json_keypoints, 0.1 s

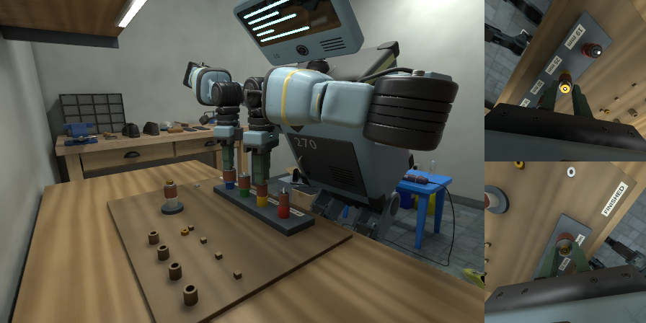R 401 -103 108, 1 -1 -100, -76 -65 0, 28. L 400 59 109, 0 0 -100, 90 44 0, 28. Base. Camera 780 526 308, -55 -80 -25, -82 57 -3
{"right": {"points": [400.6, -101.6, 228.3, 419.6, -87.5, 108.2, 383.2, -118.5, 108.3]}, "left": {"points": [400.3, 59.4, 228.7, 421.7, 69.4, 108.7, 378.8, 48.6, 108.7]}, "base": [0.0, 0.0, 0.000]}

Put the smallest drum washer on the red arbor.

{"right": {"points": [400.7, -102.1, 237.4, 419.7, -88.1, 117.4, 383.2, -119.0, 117.5]}, "left": {"points": [401.4, 59.6, 238.8, 422.6, 70.0, 118.8, 380.2, 48.5, 118.9]}}
